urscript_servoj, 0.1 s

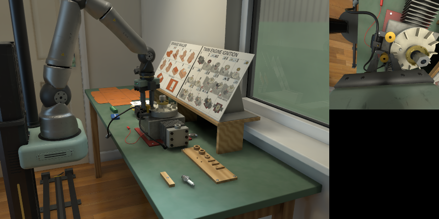R joints -18 11 -14 125 4 44 72, 424 39 167, 0 0 -100, 94 34 0, 34. Torso joints 488. Base. Camera 42 -1212 539, 33 90 -29, 94 -35 0
servoj([-0.3226, 0.1989, -0.2432, 2.1823, 0.0696, 0.7701, 1.2621])
rq_move(177)
set_torso([0.488])
set_base([0.000, 0.000, 0.0000])

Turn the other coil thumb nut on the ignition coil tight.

servoj([-0.2550, 0.1972, -0.1686, 2.1813, 0.0464, 0.7696, 0.7783])
